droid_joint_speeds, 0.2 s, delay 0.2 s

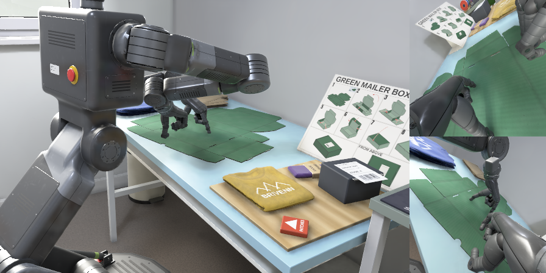R joints 81 20 -121 139 15 -95 114, 286 -21 801, 10 4 -99, 96 26 11, 27, tips 16 18 106, 16 76 107, 6 44 74, -10 40 66, -22 39 60. L joints 40 23 -46 96 56 -71 -25, 461 31 772, 2 0 -100, -34 94 -1, 75, tips 15 15 121, 16 -106 123, 6 -44 75, -10 -40 67, -22 -39 60. Torso joints 263. Base. Camera -557 -943 1253, 70 63 -34, 68 -73 4

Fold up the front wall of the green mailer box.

[-0.07, -0.01, -0.06, -0.10, -0.09, 0.06, 0.01, 0.72, 0.000, 0.000, 0.000, 0.000, 0.000, 0.000, 0.000, 0.000, 0.000, 0.000, 0.000, 0.000, 0.000, 0.000, 0.000, 0.00, 0.00, 0.00, 0.00, 0.00, 0.00, 0.00, 0.37, 0.000, 0.000, 0.000, 0.000, 0.000, 0.000, 0.000, 0.000, 0.000, 0.000, 0.000, 0.000, 0.000, 0.000, 0.000, 0.001, 0.000, 0.000, 0.00]
